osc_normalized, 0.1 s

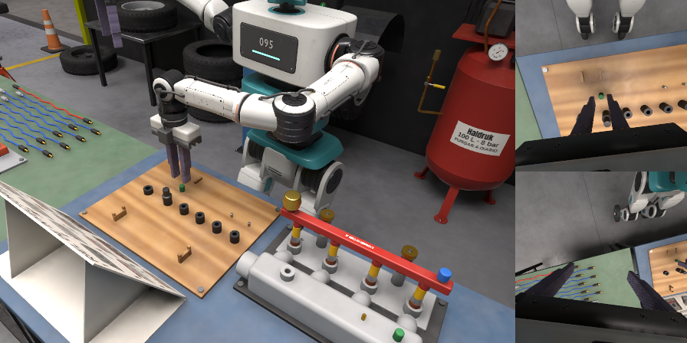R 350 -460 308, 0 0 -100, 26 97 0, 128. L 449 -27 54, 0 0 -100, -14 99 0, 29. Base. Camera 897 636 651, -61 -53 -60, -67 74 4

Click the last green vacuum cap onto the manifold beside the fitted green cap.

[0.000, 0.000, 0.000, 0.000, 0.000, 0.000, -1.00, 0.000, 0.000, -0.020, 0.000, 0.000, 0.000, 0.55, 0.000, 0.000, 0.000]
